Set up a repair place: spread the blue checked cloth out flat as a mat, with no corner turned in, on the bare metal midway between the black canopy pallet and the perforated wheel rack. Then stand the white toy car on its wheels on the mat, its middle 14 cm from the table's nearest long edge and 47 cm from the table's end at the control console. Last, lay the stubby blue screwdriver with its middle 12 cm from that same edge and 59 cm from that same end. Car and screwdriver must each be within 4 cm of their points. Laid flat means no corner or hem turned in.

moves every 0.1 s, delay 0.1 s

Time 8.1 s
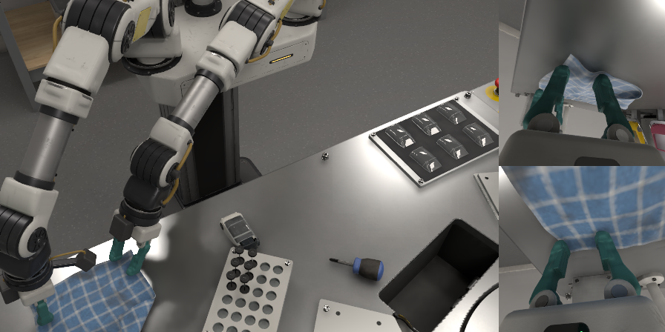C548 R415696345489599492557500418031e446604412 L446695365467585459578500437029e500634454

hold
R500501501
hold
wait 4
R501502501499500500490 L501502501500500500490
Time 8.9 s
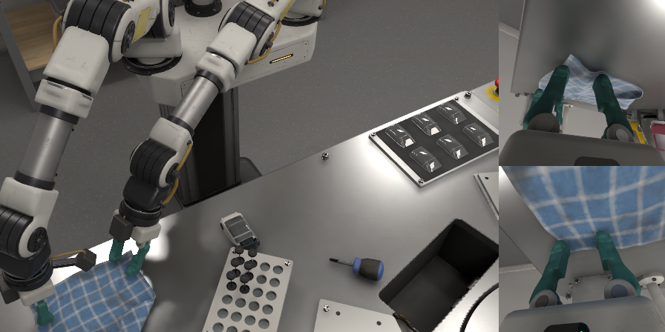C548 R415696345489599492557500418031e446604412 L446696365467585459578500437029e499635454

R501502500499500500490 L501502501500500500490
R501502500500500500490 L502502501500500500490
R501502499 L502502500
R502502499500500500490 L502502500500500500490
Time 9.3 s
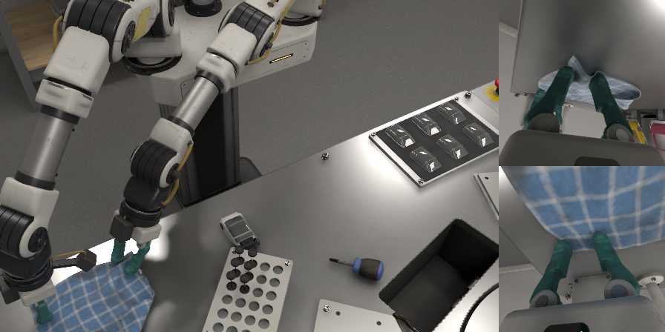C548 R415696344488599492557500418021e446605412 L446696364467585459578500437019e499636454

R502502500500500500490 L502502500500500500491
R502502500500500500490 L502502500500500500491
R502502499500500500490 L501502501500500500495
R501502500500500500490 L501502501500500500495
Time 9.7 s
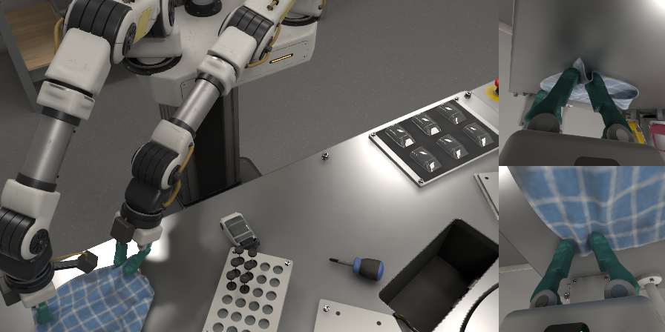C548 R416696343488599492557500418011e446605411 L447696364466585459578500437004e499637454

R500501501499500499495 L501501501
R500497500 L502496501500500499500
R501490499498500499500 L503490501499500498500
R502478497497500498495 L504478499496500498500
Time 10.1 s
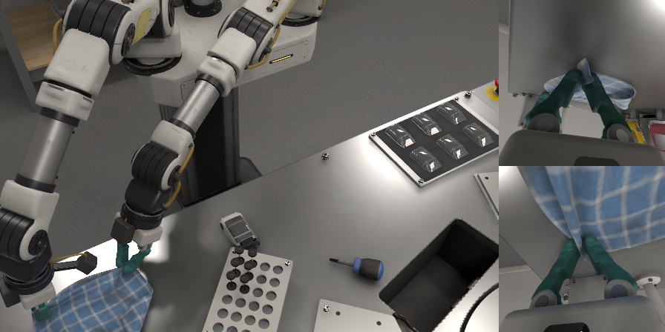C548 R416695343489599491557499418003e446604412 L447695363468585458578499437002e499636454

R504466496495500497500 L506466498495500497500
R505456496494500496500 L507455497494500496500
R506449496493500495500 L507448497493500495500
R507446498493500495500 L508446499493500495500
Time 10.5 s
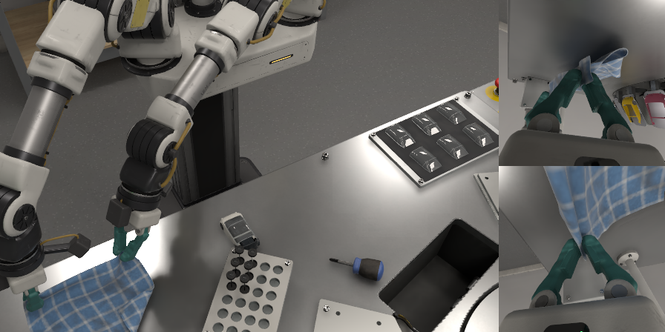C548 R418678340495598482557488419002e445595418 L449677361472582451577489438002e501620455

R508445501493501495500 L509446502493500495500
R509446506494501496500 L510447506494500496500
R509448510495501496500 L510448510495501496500
R508455511496501497500 L509454510496501497500
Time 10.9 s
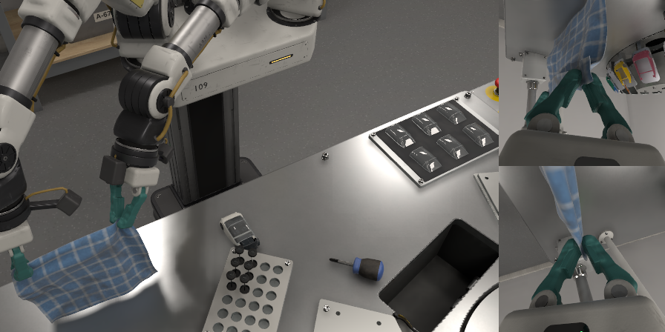C548 R421655342501596473555477420002e446583428 L453654363477579443576478439002e503604461

R506464509496500497500e490485520 L507463509496501497500
R504476506e481490516 L505476506
R502483504499500499500e482494511 L503485505499500499500
R501491502499501499500e490498506 L502493503
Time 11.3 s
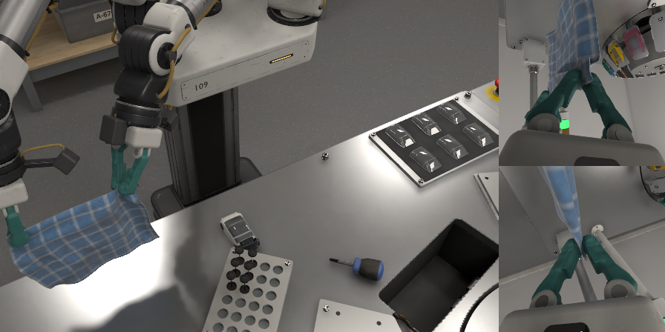C548 R423645345503595470554473421002e442579435 L455643365478578441575474439002e505597464

hold
hold
hold
hold
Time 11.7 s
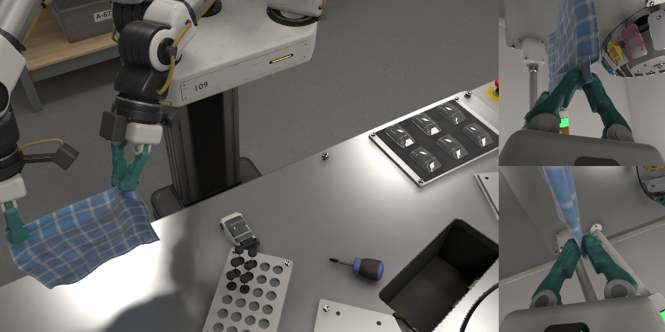C548 R424643345504595469554472420002e440578436 L456642365479578441575474439002e505596465

hold
R500499502
hold
hold
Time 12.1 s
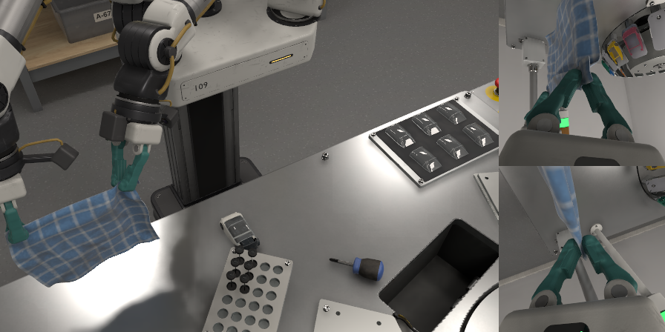C548 R423643345504595469554472420002e440578436 L455643365479578441575474439002e505596465

hold
hold
hold
hold
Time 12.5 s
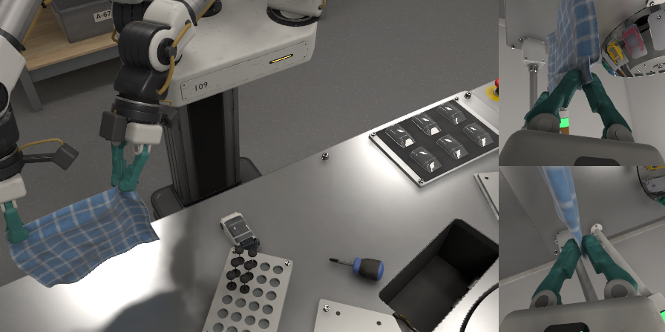C548 R423643345504595469554472420002e440578436 L455643365479578441575474439002e505596465

hold
hold
hold
hold
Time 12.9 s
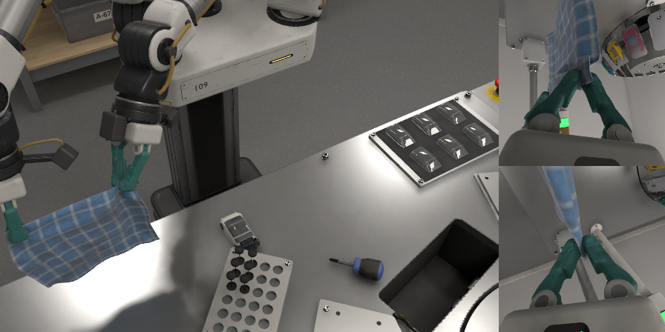C548 R423643345504595469554472420002e440578436 L455643365479578441575474439002e505596465

hold
hold
hold
hold
hold
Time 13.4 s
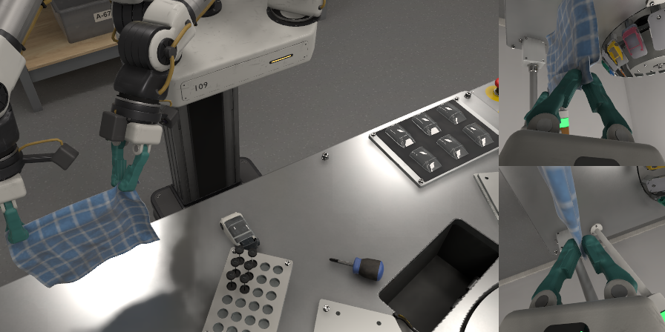C548 R423643345504595469554472420002e440578436 L455643365479578441575474439002e505596465

hold
hold
hold
hold
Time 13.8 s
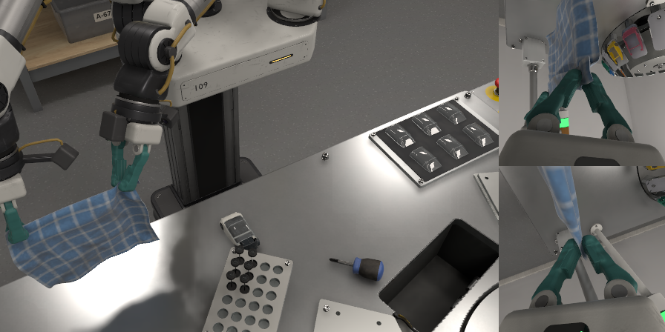C548 R423643345504595469554472420002e440578436 L455643365479578441575474439002e505596465

hold
hold
hold
hold
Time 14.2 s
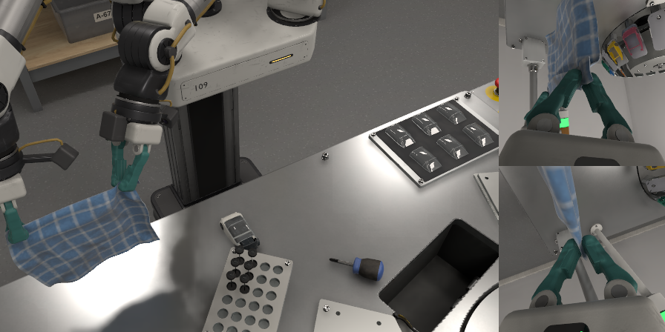C548 R423643345504595469554472420002e440578436 L455643365479578441575474439002e505596465

hold
hold
hold
hold
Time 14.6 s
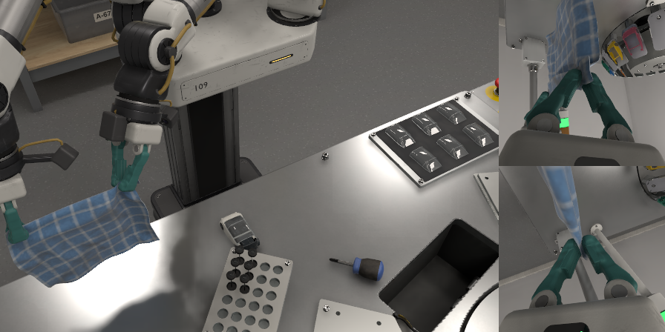C548 R423643345504595469554472420002e440578436 L455643365479578441575474439002e505596465

hold
hold
hold
hold
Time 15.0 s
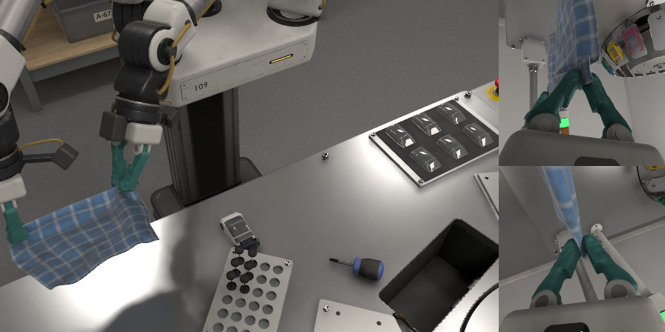C548 R423643345504595469554472420002e440578436 L455643365479578441575474439002e505596465

hold
hold
hold
hold
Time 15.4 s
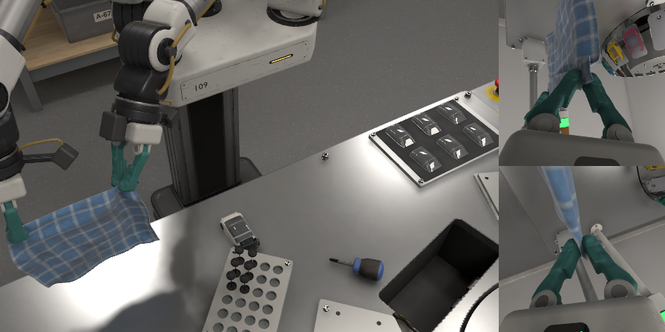C548 R423643345504595469554472420002e440578436 L455643365479578441575474439002e505596465

hold
hold
hold
hold
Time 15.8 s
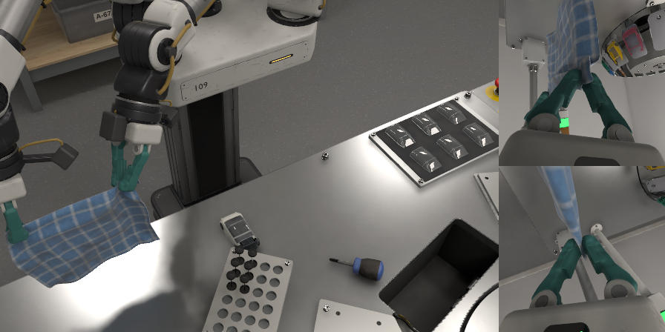C548 R423643345504595469554472420002e440578436 L455643365479578441575474439002e505596465

hold
hold
hold
hold
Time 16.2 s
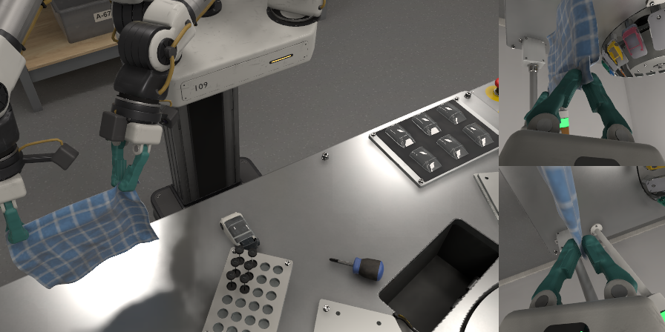C548 R423643345504595469554472420002e440578436 L455643365479578441575474439002e505596465

hold
hold
hold
hold
hold
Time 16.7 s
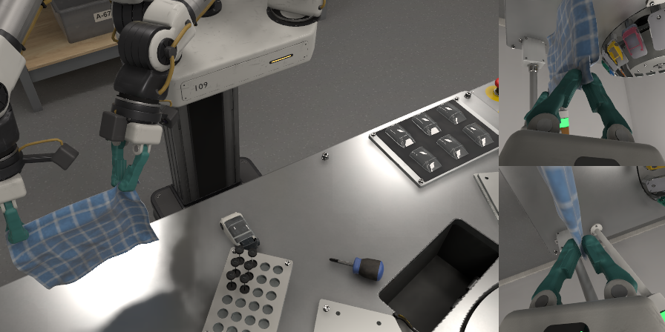C548 R423643345504595469554472420002e440578436 L455643365479578441575474439002e505596465

hold
hold
hold
hold
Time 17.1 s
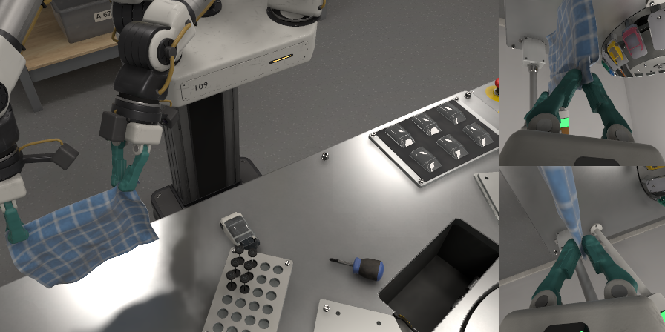C548 R423643345504595469554472420002e440578436 L455643365479578441575474439002e505596465

hold
hold
hold
hold
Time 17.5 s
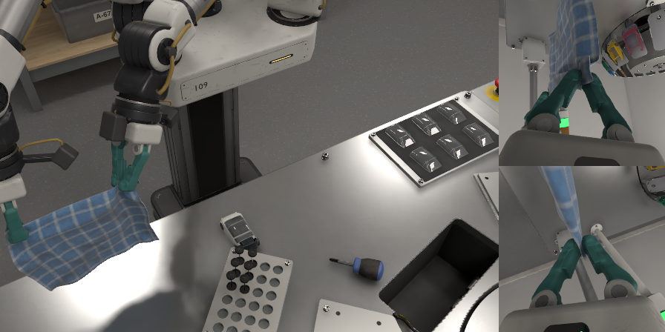C548 R423643345504595469554472420002e440578436 L455643365479578441575474439002e505596465

hold
hold
hold
hold
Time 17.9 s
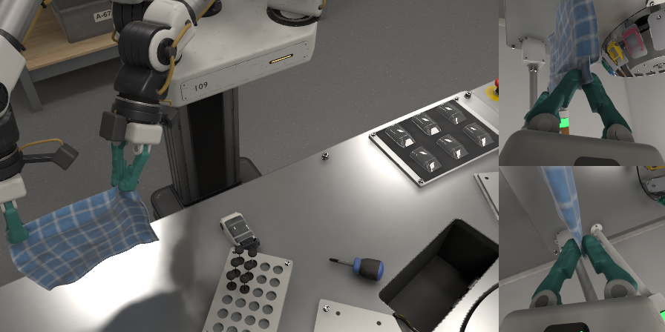C548 R423643345504595469554472420002e440578436 L455643365479578441575474439002e505596465

hold
hold
hold
hold
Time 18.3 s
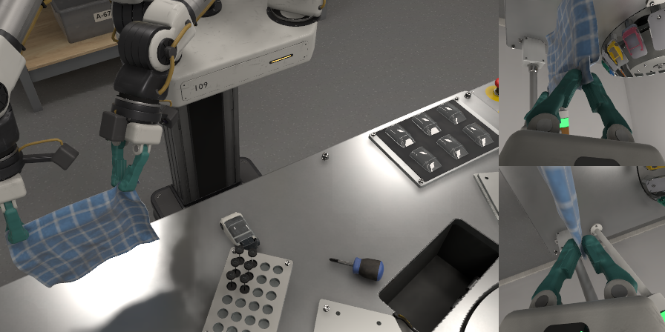C548 R423643345504595469554472420002e440578436 L455643365479578441575474439002e505596465

hold
R503499503e492501501 L504498502500500499500
R506498504e487500504 L508496503
R511497506501500499500e492498505 L514497506501500499500
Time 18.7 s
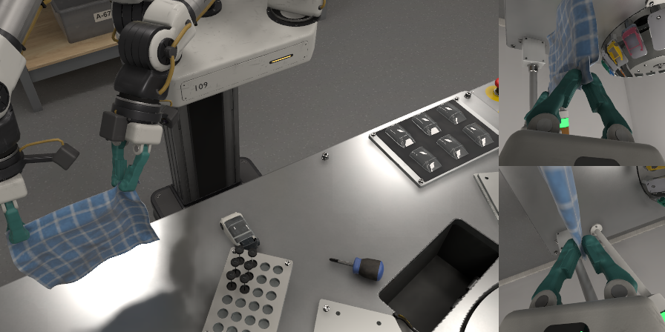C548 R424644345504595469554472420002e439578437 L456642365479578441575474439002e505596465

R518497509501500498500 L520498509501501499500
R526498512501500498500 L528498511501501499500
R533499515501501498500 L534498514502501499500
R539498519501502499500 L541498516502502498500
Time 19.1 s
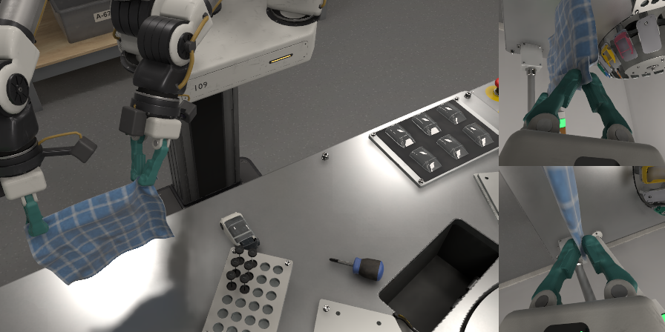C548 R433643349506595471553472420002e440575442 L466642369479579442573473438002e513587469

R544498521501502499500 L546498517
R547498521501502498500 L549498518502502499500
R548499521502502498500 L550498519502502499500
R548499522502502498500 L550499518502502498500
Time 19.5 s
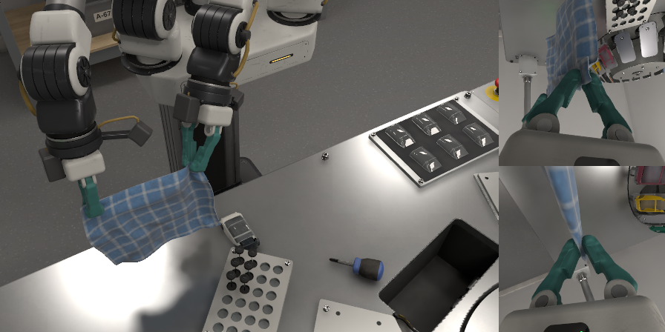C548 R452643357507596471550472418002e446571449 L486641376479580444571473435002e524579478

R548499522501502498500 L549499518502502498500
R548499522501502498500 L549499518502502498500
R548499522501502498500 L550499518502502499500
R548500521501502497500 L550500518502502499500
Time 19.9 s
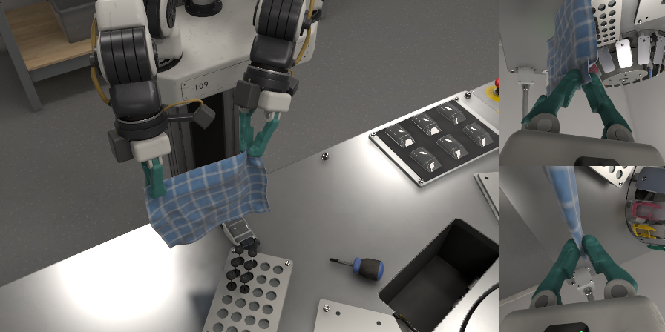C548 R473643366508596473546472416002e451569454 L507641383480582446568473432002e533574486

R548502521501502498500 L550501518502503499500
R548503522501502498500 L550503518501503498500
R549505522501502498500 L550505518501502498500
R548507521501502498500 L550507518501502499500
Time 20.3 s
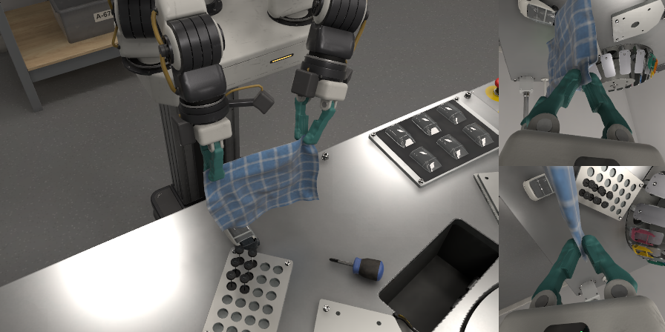C548 R494644375510596474543472414002e454569455 L529643391479583448565473429002e539572492

R547509521500502499500 L549509517501502500500
R546512521500503500500 L548511517501502500500
R545513520500503500500 L547512517500503500500
R541512518500502499500 L543511515
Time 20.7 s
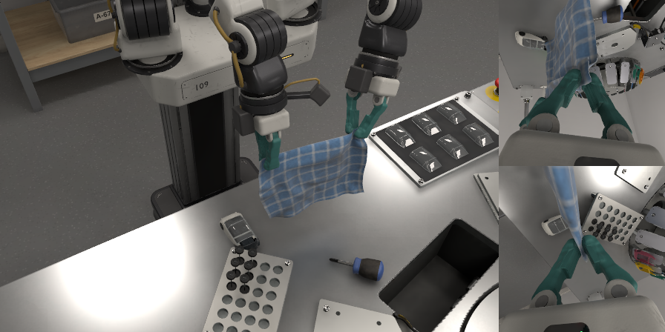C548 R514649383510596474539473412002e460571451 L549647398477584450563473427002e546573495

R536510516500502499500e513508488 L537510513500502499500
R528508514e511507489 L529508511
R521507507500501500500 L523506506
R520509489 L522508488500501500500
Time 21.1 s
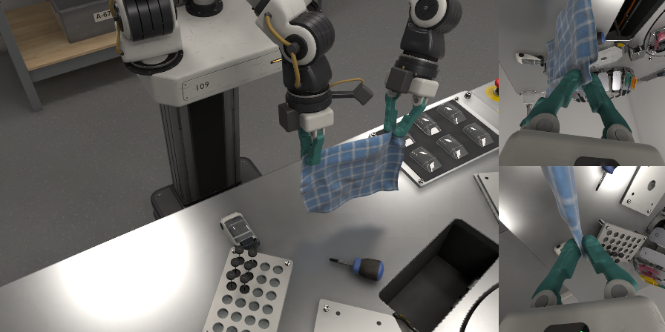C548 R527653389510596474537472411002e464573447 L563651402476583450561473425002e551574495

R521512470 L522511469
R520514458 L520513459
R514516462 L515515463
R501523493501501500500 L501522493502499500500
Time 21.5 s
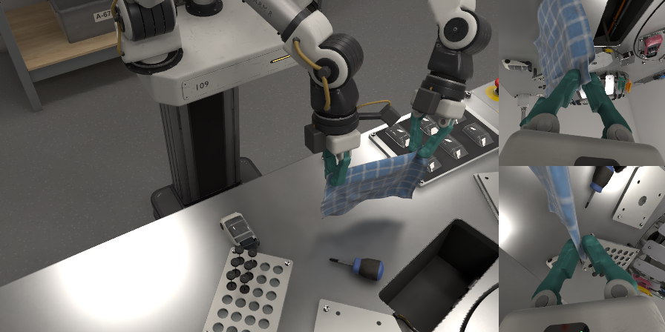C548 R537658379509596475537473411002e472582437 L573656392475584451560474424002e560583486

R488530526503501501500 L489529526504499501500
R481532543505500502500 L483531544505499501500
R480533545507500503500e496496503 L482532546507500502500
R483532539508500504500 L484532540508500503500
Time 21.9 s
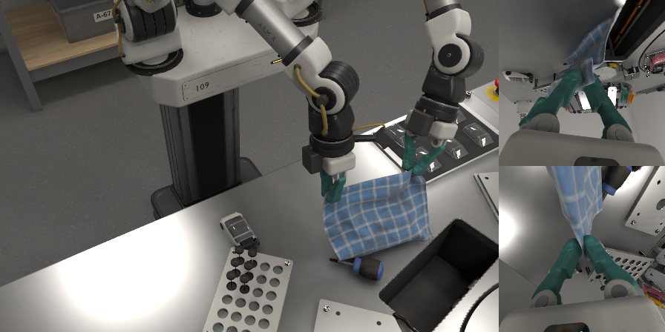C548 R534672387508598480537478410002e473582436 L570670400474586456561480423002e562584487

R485531534509500504500 L486530534508500503500
R486529531509500503500 L488528531508500503500
R487526529508500503500 L488526530508500503500
R489523525506500503500 L490523526507500502500
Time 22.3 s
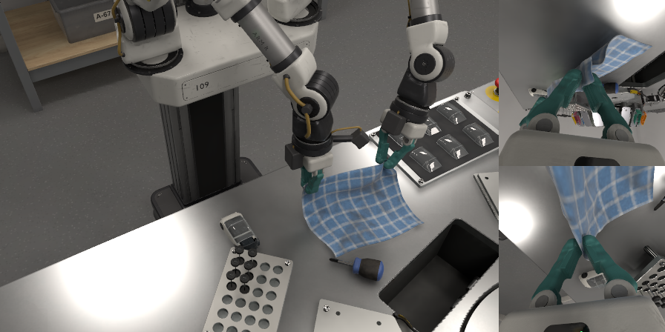C548 R528683400503599490538490408002e473583436 L565681413470589465562490422002e563584488

R490521520505500503500 L492520521506500501500
R492518516504500502500 L494517516504500501500
R494515511503500501500 L495514512503500501500
R495511507 L497510508
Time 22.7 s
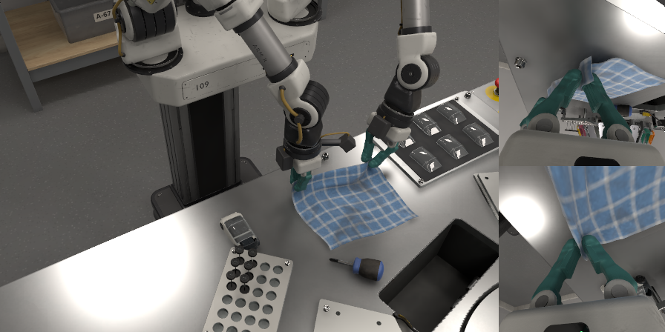C548 R525693409500600498538498408002e476585434 L561692422467590472562498421002e565586487

R497509504 L498508504
R498506501 L499505502
R498503500 L500502501
R498501500
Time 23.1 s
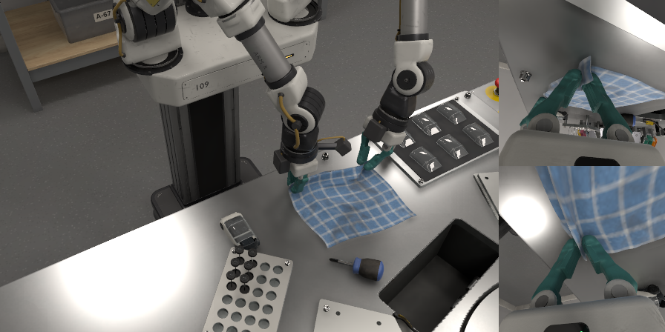C548 R524697411500600499538499408002e476586434 L560695424467591473562500421002e566588487

L500500500
hold
hold
hold
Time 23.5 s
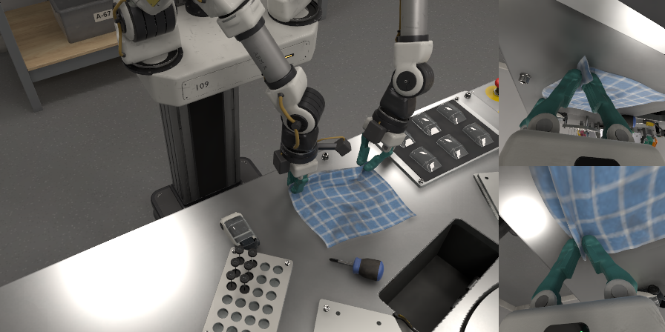C548 R524697411500600499538499408002e477586434 L560696424467591473562500421002e566588486

hold
R499499500500500500500
hold
hold
hold
R499499501
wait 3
R498501499500500500510 L499500500500500500507
R498501499500500501522 L499501501500500500521
